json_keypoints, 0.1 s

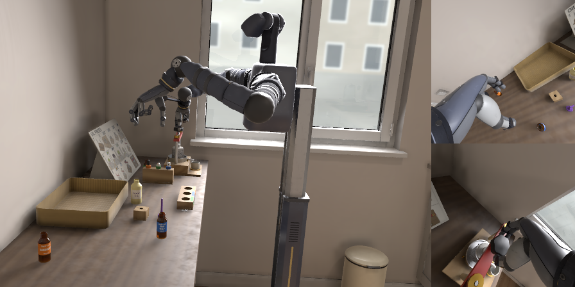R 439 -460 237, 1 1 -100, 14 -99 -1, 44, tips 15 17 124, 24 76 125, 6 75 125, -10 42 56, -22 42 51. L 490 372 413, 0 0 -100, -100 0 0, 73, tips 15 -3 125, 24 -91 126, 7 -91 125, -10 -40 66, -22 -39 59. Base. Camera 298 1838 682, -3 -98 -22, -100 1 6
{"right": {"points": [438.0, -460.6, 357.5, 434.3, -428.1, 237.7, 442.9, -491.2, 237.2], "thumb": [15.1, 16.9, 124.0], "index": [24.3, 76.0, 125.2], "middle": [5.9, 75.3, 124.7], "ring": [-10.0, 42.2, 55.9], "little": [-21.9, 42.2, 50.8]}, "left": {"points": [489.6, 371.6, 533.1, 443.2, 371.9, 413.1, 536.1, 372.0, 413.1], "thumb": [15.0, -2.8, 124.7], "index": [24.0, -90.6, 125.6], "middle": [6.6, -90.7, 125.3], "ring": [-9.8, -40.1, 66.0], "little": [-21.5, -38.8, 59.5]}, "base": [0.0, 0.0, 0.000]}

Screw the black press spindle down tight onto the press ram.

{"right": {"points": [439.0, -460.5, 357.4, 447.2, -436.8, 237.5, 430.0, -482.4, 237.2], "thumb": [17.9, 38.9, 119.2], "index": [22.8, 64.4, 123.2], "middle": [5.8, 64.9, 121.9], "ring": [-10.4, 41.7, 56.6], "little": [-21.6, 42.2, 50.6]}, "left": {"points": [489.6, 370.9, 533.2, 442.8, 371.1, 413.3, 536.2, 371.2, 413.2], "thumb": [15.1, -2.2, 124.7], "index": [24.0, -90.8, 125.6], "middle": [6.6, -90.8, 125.3], "ring": [-9.9, -40.1, 65.7], "little": [-21.3, -38.7, 59.5]}}
